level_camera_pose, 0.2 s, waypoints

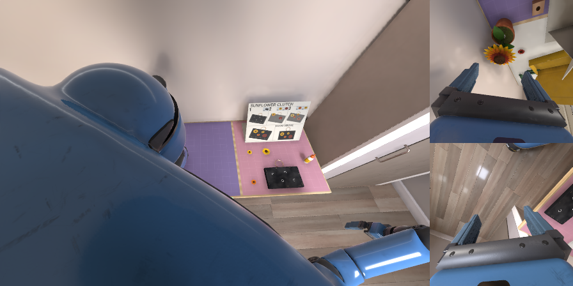R 618 719 -38, 0 100 0, -71 0 71, 94. L -372 595 593, -53 81 25, -43 0 -90, 94. Base. Head 45 60. Camera 954, 0 87 50, 100 0 0
R655680241500600500429500571094 L407649398447581525457500410094 B500500500 E500500

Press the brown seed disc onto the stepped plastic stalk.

done
